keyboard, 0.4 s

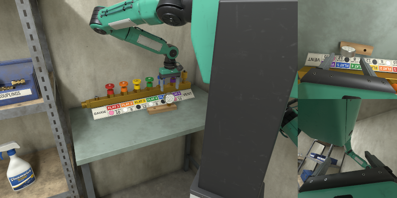R 325 277 664, -75 -60 28, 58 -41 70, 110. L 106 472 1079, 0 100 0, -95 0 -31, 82. Base. Camera 609, -1 45 89, 100 2 0

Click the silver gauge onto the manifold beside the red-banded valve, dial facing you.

L> a2 f6 s3 q1
